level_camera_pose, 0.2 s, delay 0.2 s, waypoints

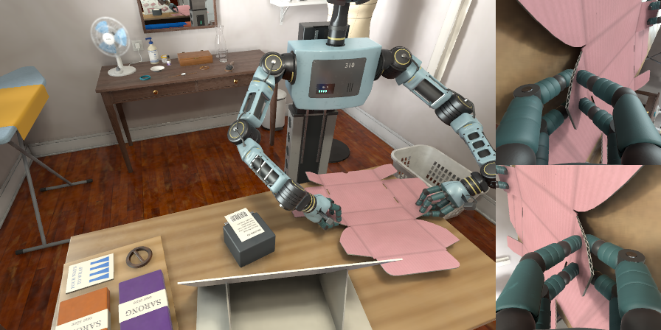R 268 705 662, 71 67 23, -56 73 -39, 0, tips 19 -2 130, 19 10 132, -19 8 130, -19 -5 131. L 574 705 699, -75 66 5, -64 -73 24, 0, tips 18 4 131, 19 -9 132, -19 -7 131, -19 7 130. Base. Camera 1520, -1 60 80, 100 2 0
R567676415571567523444573461000t500500500i500500500m500500500r500500500 L644676425425566505436427524000t500500500i500500500m500500500r500500500 B500500500

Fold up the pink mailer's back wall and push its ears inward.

R566675418579561505456563436000t500517490i500465476m500471482r500531479 L644675428422561486442437551000t500480488i500536475m500530479r500471480 B500501500
